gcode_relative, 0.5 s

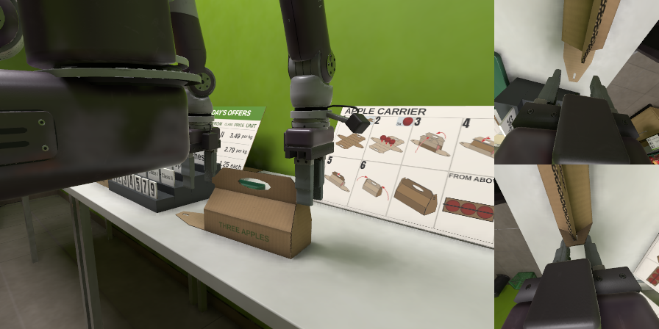R 403 -196 113, 0 -2 -100, 100 2 0, 30. L 400 89 101, 1 5 -100, -100 -1 -1, 58. Base. Camera -85 -437 277, 77 61 -20, 62 -79 -1

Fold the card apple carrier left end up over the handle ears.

T2 G91 G1 X-0.1 Y58.6 Z-51.9 A4.4 B0.1 C0.0 S58.1
